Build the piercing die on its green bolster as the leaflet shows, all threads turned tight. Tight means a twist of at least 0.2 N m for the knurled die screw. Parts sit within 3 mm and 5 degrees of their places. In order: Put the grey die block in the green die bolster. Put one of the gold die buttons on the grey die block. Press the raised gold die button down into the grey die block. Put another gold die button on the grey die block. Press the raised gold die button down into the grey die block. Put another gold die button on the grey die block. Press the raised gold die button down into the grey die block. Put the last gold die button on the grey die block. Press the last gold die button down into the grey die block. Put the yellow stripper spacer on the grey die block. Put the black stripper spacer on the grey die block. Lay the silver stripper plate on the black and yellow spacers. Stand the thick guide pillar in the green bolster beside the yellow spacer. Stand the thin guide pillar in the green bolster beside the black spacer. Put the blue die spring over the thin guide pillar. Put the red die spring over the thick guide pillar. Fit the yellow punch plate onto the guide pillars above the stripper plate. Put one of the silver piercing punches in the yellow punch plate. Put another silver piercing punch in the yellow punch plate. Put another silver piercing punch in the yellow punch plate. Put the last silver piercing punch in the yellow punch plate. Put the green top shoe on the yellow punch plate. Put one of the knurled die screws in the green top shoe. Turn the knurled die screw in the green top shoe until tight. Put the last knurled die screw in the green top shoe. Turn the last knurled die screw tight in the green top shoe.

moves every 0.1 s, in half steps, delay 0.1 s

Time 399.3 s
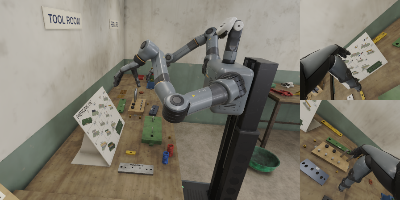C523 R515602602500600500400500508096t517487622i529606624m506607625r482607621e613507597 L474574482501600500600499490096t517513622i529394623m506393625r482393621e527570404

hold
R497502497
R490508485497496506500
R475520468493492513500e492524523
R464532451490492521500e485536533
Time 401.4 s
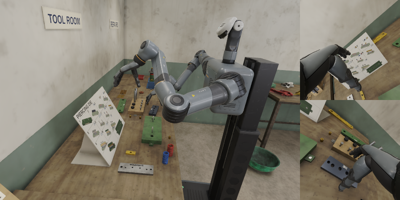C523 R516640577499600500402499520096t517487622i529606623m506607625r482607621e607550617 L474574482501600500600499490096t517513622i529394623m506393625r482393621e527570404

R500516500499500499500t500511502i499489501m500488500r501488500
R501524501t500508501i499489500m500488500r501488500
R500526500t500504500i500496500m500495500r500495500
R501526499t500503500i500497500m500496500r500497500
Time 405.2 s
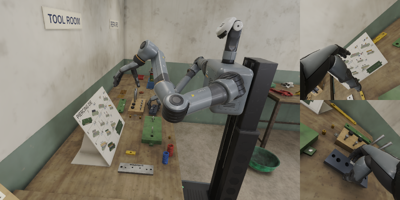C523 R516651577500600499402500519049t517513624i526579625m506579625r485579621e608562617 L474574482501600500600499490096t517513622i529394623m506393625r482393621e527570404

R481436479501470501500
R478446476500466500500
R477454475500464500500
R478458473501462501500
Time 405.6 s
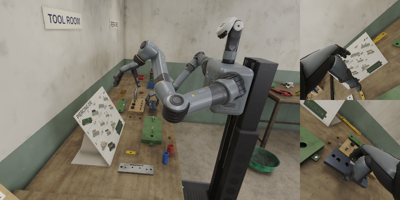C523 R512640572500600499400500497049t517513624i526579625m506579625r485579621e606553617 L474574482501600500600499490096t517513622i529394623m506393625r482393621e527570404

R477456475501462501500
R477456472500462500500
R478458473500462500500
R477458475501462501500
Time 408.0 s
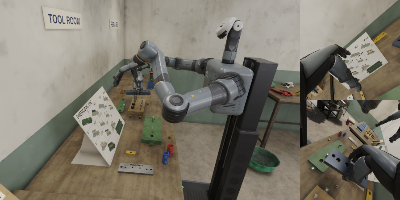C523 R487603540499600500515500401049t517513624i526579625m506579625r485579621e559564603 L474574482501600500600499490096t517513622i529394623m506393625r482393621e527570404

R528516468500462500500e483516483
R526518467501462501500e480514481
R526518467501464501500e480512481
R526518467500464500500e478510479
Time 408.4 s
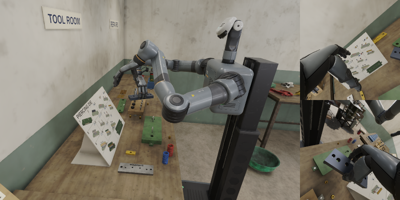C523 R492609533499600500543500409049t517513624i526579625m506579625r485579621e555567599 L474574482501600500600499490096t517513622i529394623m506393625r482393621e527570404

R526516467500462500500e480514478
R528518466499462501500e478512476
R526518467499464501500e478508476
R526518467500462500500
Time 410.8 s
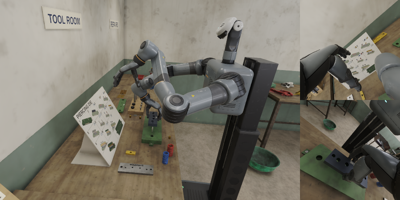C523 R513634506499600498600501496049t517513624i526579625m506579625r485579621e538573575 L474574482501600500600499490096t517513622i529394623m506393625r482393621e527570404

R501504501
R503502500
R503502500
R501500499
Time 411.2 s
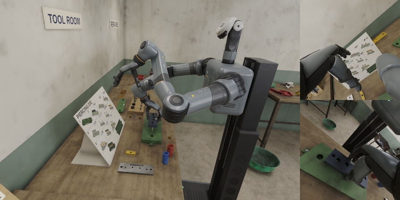C523 R513636507499600498600501496049t517513624i526579625m506579625r485579621e539574575 L474574482501600500600499490096t517513622i529394623m506393625r482393621e527570404

R501500499
R501500499
R503504500
R503504500
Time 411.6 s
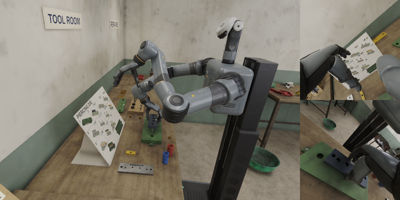C523 R513638507499600498600501496049t517513624i526579625m506579625r485579621e539575575 L474574482501600500600499490096t517513622i529394623m506393625r482393621e527570404

R503504500
R501502499
R501502499
R501504499
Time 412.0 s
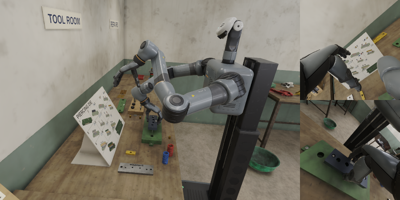C523 R513641507499600498600501496049t517513624i526579625m506579625r485579621e539577574 L474574482501600500600499490096t517513622i529394623m506393625r482393621e527570404

R503504500
R501504501
R500504500
R501504499
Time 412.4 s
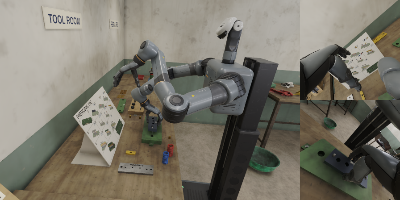C523 R513644507499600498600501496049t517513624i526579625m506579625r485579621e539578574 L474574482501600500600499490096t517513622i529394623m506393625r482393621e527570404

R501502499
R503502500
R503502500
R500504500
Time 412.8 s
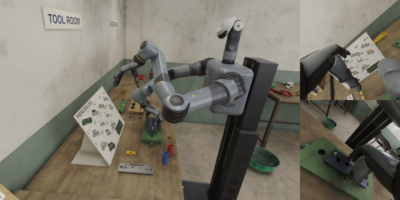C523 R513646507499600498600501496049t517513624i526579625m506579625r485579621e539579574 L474574482501600500600499490096t517513622i529394623m506393625r482393621e527570404

R500504500e497496497
R501504499
R503504500
R501508501
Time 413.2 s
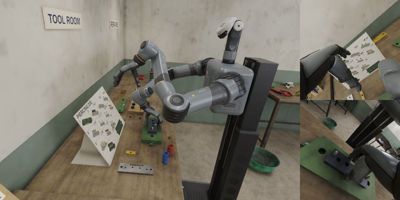C523 R513648507498600498600501496049t517513624i526579625m506579624r485579621e539579573 L474574482501600500600499490096t517513622i529394623m506393625r482393621e527570404

R500512500
R500492500
R500492500500500500500
hold
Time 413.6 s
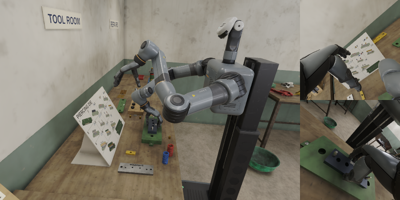C523 R513647507499600498600501496049t517513624i526579625m506579624r485579621e539579573 L474574482501600500600499490096t517513622i529394623m506393625r482393621e528570404

hold
hold
hold
Lm500501500
Lm500515500r501508501
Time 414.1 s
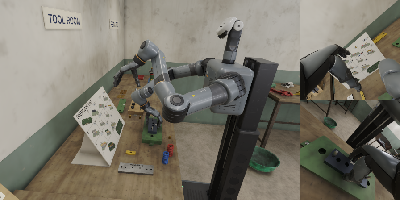C523 R513647507498600498600502496049t517513624i526579625m506579625r485579621e539579573 L474574482501600500600499490096t517513622i529394623m506393625r482393621e527570404

Lm500547486r503537497
Li500501500m500555466r505562472
Lm500544454r504556453
Lm500519464r502529451
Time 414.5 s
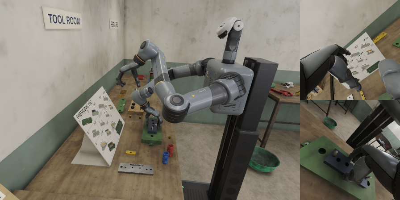C523 R513647507498600498600502496049t517513624i526579625m506579625r485579621e539579573 L474574482501600500600499490076t517513622i529395624m506445602r486444608e527570404

Lm500506482
Lm500502494r500500490
Lm500501498r500500496
R500502500t502525496i499487498m500492499r500496499 Lt500495502i499510502m500500499r500500498
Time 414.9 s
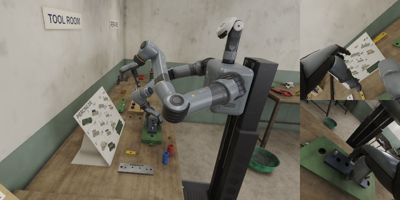C523 R513647507498600498600502496049t517513624i526579625m506579625r485579621e539579573 L474574482501600500600499490071t517513622i529395624m506456576r487460569e527570404

R503504500t500499500i500499500m500499500r500499500 Lt500489502i498516500
R503504500i500501500m500501500r500501500 Li499515498
R500506500t500499500i500502500m500502500r500502500 Lt500489500i499512492
R500496500t500500499i500502500m500503500r500503500 Lt500490496i499511486
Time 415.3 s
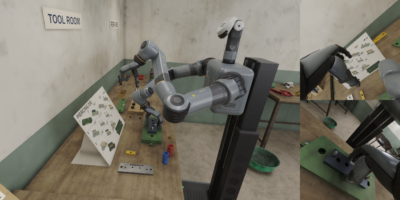C523 R513648507498600498600502496053t517510624i527579625m506580625r485579621e539579573 L474574482501600500600499490054t517504624i528410624m506456575r487460567e527570404

R500478500t500499500i500503500m500503500r500503500 Lt500490491i499511487
R499458507500504500500t500492499i501508500m500508500r499508500 Lt500488485i499510492
R499448518500510500500t500492500i501510500m500509500r499509500 Lt500489487i499510497
R496454530501520499500t500495500i501506500m500505500r500505500 Lt500490492i499505500
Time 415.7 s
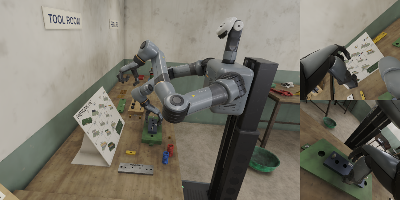C523 R513643507498600498600502495060t517508623i527584625m506584625r484584621e539578575 L474574482501600500600499490034t517490616i527424609m506456575r487460567e527570404

R494470541501530499500t500500501i500501500m500501500 Lt500490497i500504500
R491480550500536500500t500502500i500498500 Lt500494498i499508497m500500499r500500499
R491482555499538499500e532482553 Lt500500499i500501500m500501500r500500501
R491484555499538499500e533478552 L500506506t500499500m500500501r500500501
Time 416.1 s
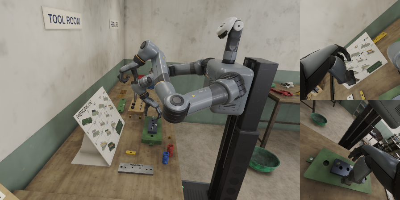C523 R511636515498600498597502475069t517504624i527589625m506589625r484589621e544574584 L474574482501600500600499490018t517478608i526432609m506456575r487460567e528570404

R491484555500538500500 L500516514500504500500t500498500i500501500m500500499r500500499
R491484555501538499500 L499536530500508500500t501489497i499511495m500500497r500500497
R490484554501538499500 L499558550500510500500t500499500i500499500m500499500r500500499
R490484554500538500500 L498576562500512500500t500501501m500500501r500500501
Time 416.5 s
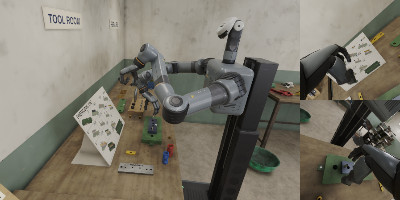C523 R509632527498600499586501449068t517505623i527588625m506589625r484589621e551570595 L474578485501600500599499487013t517475607i526436607m506456574r487460566e527572405

R491484555500538500500 L497584569500514500500
R492484554500538500500 L498584571500516500500
R491482552500538500500 L498584571501516501500
R490486554499536499500 L497584569501516501500
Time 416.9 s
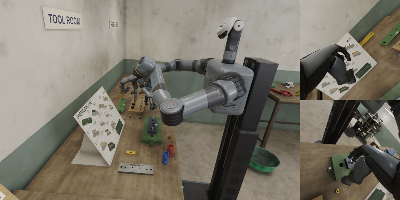C523 R507629539498600499568501427068t517505623i527588625m506589625r484589621e560566603 L473595499501600500597499477016t517476608i526431609m506456575r487460567e526579413

R490490554499538499500 L497586569501514501500e499524541
R491496555501538499500 L498586571501514501500e501522542
R491502555501538499500 L498586571501516501500e502524547
R491506555500538500500 L498586571501516501500e504526551
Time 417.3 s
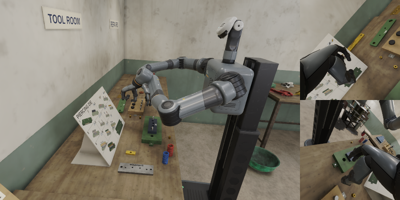C523 R505627550498600500545500411068t517505623i527588625m506589625r484589621e568562609 L473613514501600500594499467016t517476608i526431609m506456575r487460567e526584421

R488508555500538500500 L497586569501516501500e505524555
R488508555500538500500 L497586572501514501500e507520559
R491508555500538500500 L497586572501514501500
R491508555500538500500 L497584569501516501500
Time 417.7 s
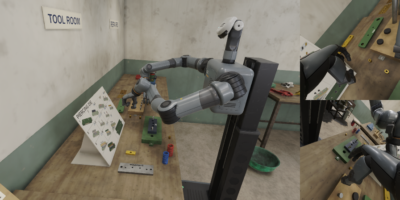C523 R502628562499600500518500402068t517505623i527588625m506589625r484589621e576559612 L472632530500600500590499456016t517476608i526431609m506456575r487460567e527589433

R490508557500538500500 L497582564500514500500
R491508555500538500500 L498570551501512501500
R491508555500536500500 L499552535501508501500
R490508554500536500500e518482504 L499532518
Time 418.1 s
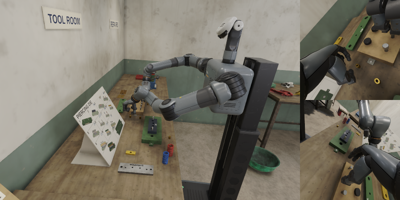C523 R500630576499600500486500401068t517505623i527588625m506589625r484589621e582557615 L472650544500600499584500446016t517476608i526431609m506456575r487460567e530592447

R490508554500538500500
R492506548500534500500 L499502499
R495506540500528500500
R495504526500518500500
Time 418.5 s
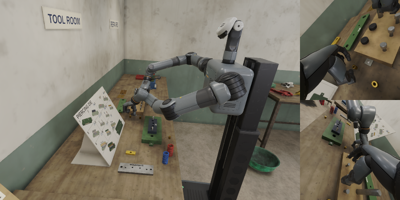C523 R498632586499600500463499407068t517505623i527588625m506589625r484589621e586554616 L471653546500600500584500446016t517476608i526431609m506456575r487460567e531593451

R497500511
hold
R501500499501500501500
hold
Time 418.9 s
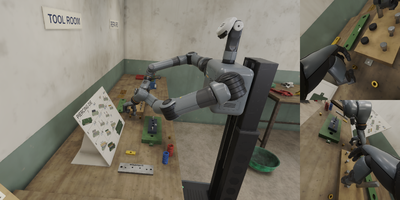C523 R497632589499600499456499410068t517505623i527588625m506589625r484589621e587553616 L471653546500600500584500446016t517476608i526431609m506456575r487460567e531593451

hold
L500502500
L499508501
L500514503
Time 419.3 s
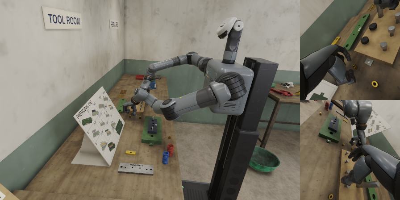C523 R497632589499600500456499410068t517505623i527588625m506589625r484589621e588553616 L471654546500600500584500446016t517476608i526431609m506456575r487460567e531593451

L500518503501500499500
L501518501
L501514501
L500508500
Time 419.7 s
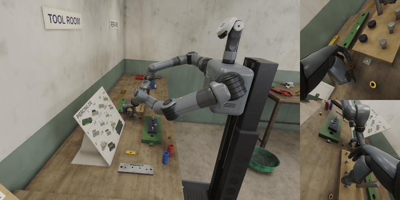C523 R497632589499600500456499410068t517505623i527588625m506589625r484589621e588553616 L471657546501600500584500446016t517476608i526431609m506456575r487460567e532594452

hold
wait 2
Lt500495500i500505500
hold
hold
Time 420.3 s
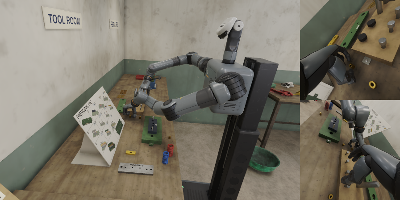C523 R497632589499600500456499410068t517505623i527588625m506589625r484589621e588553616 L471658546501600500584500446015t517475608i526432609m506456575r487460567e533595452

Li500505500
Lt500499500i500505500
Lt500499500i500505500
Lt500498500i500505500
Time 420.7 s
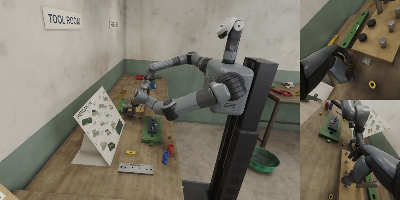C523 R497632589499600500456499410068t517505623i527588625m506589625r484589621e588553616 L471658546501600500584500446007t517471608i525439609m506456575r487460567e533595452

Lt500497500i500505500
Lt500497500i500505500
Lt500500499i500501500
Lt501496498i500503498m500500499r500500499
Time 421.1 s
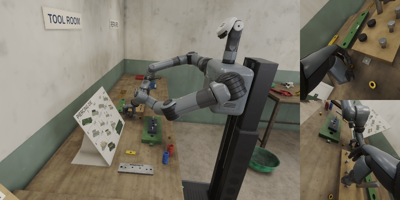C523 R497632589499600500456499410068t517505623i527588625m506589625r484589621e588553616 L471658546501600500584500446003t517469608i525444609m506456575r487460567e533595452

Lt501492496i499507495m500500497r500500497
Lt501490495i499509494
Lm500500497r500500497
L500494500t502489496i499510495m500500497r500500497
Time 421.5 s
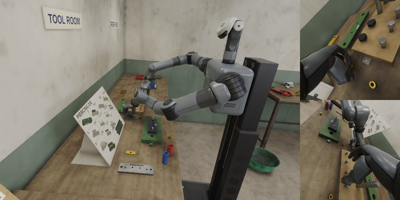C523 R497632589499600500456499410068t517505623i527588625m506589625r484589621e588553616 L471658546501600500584500446002t517468607i525444608m506456572r487460564e533595452

L501486499m500500497r500500497
L508472491500504500500m500500497r500500497
L518456478500508500500i499510494m500500497r500500497e484490454
L535446461500514500500e480490425
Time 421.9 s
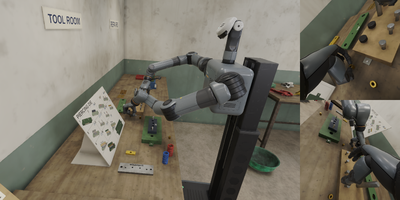C523 R497632589499600500456499410068t517505623i527588625m506589625r484589621e588553616 L472656546500600500584500446001t516468608i525445609m506456569r487460561e532594450

L550444443500520500500m500500497r500499498e484492404
L561448431500524500500e493494395
L567448428500526500500e500488397
L568458427500526500500m500499498r500499499
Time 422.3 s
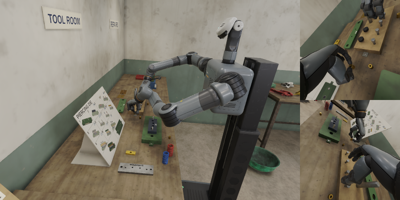C523 R497632589499600500456499410068t517505623i527588625m506589625r484589621e588553616 L480645537500600501577501436001t516468608i525445609m506456566r487459558e529593431

R500500500 L569472425499526499500
L572492422499526499500
L572508422500526497500
L572520422500526497500
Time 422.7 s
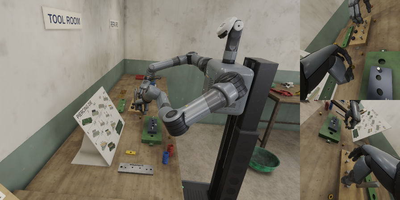C523 R497632589499600500456499410068t517505623i527588625m506589625r484589621e588553616 L496637519499600501562502421002t516468608i525445609m506455564r487458557e533591410

L567526425499524499500
L554526441499520499500
L535524464499512499500
L517518483499506499500e508492483
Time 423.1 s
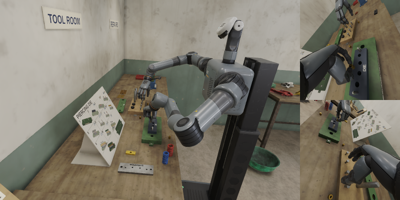C523 R497632589499600500456499410068t517505623i527588625m506589625r484589621e588553616 L510642504500600501548501412002t516468608i525445609m506455564r487458557e542589394

R499500501 L506510494
hold
Lt504489495r500499499
hold
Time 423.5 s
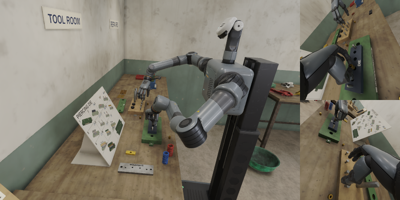C523 R497632589499600500456499410068t517505623i527588625m506589625r484589621e588553616 L512644502500600501545501411002t516468608i525445609m506455564r487458557e543588391

L500502500
L499504499499500496500
L499508499
L500510500499500499500
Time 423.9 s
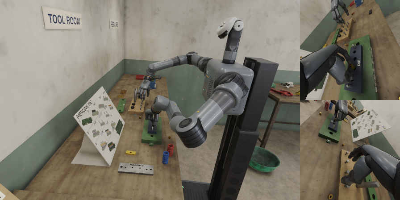C523 R497632589499600500456499410068t517505623i527588625m506589625r484589621e588553616 L513645502501600500545500411002t517468608i525445609m506455564r486457556e543588392

L503512500
L501510499
L500510500
L500500500
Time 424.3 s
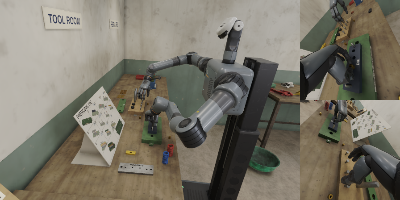C523 R497632589499600500456499410068t517505623i527588625m506589625r484589621e588553616 L512647502502600500545499411002t517468608i525445609m506455564r486457556e543589392

hold
hold
hold
hold
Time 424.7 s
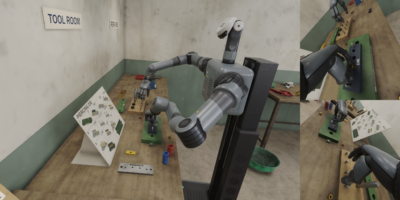C523 R497632589499600500456499410068t517505623i527588625m506589625r484589621e588553616 L512647502502600500545499411002t517468608i525445609m506455564r486457556e543589392

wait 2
L500502500
L501506501
L501508501
L500510500
hold
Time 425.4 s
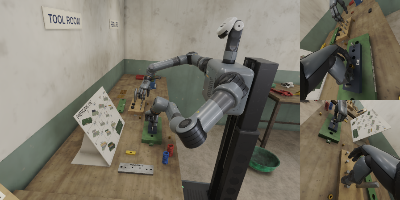C523 R497632589499600500456499410068t517505623i527588625m506589625r484589621e588553616 L512647502502600500545499411002t516468608i525445609m506455564r486457556e543589392

L500508500
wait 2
L500506500t502494498i499505497
L500504500t500500501i500501500
L500498500t500501500i500499500
L500492500t500502500i500498500
L500486497t500503500i500497500
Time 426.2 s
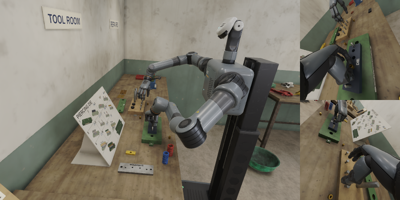C523 R497632589499600500456499410068t517505623i527588625m506589625r484589621e588553616 L512647502502600500545499411003t516469608i525445609m506455564r486457556e543589392

L501482496t500504500i500495500m500500501r500500501
L503486491497500500500t500508500i501489500m500501505r500501505
L504492484t501512500i502485500m500500506r500503506
L504496479t501515505i502482502m500500506r500502507
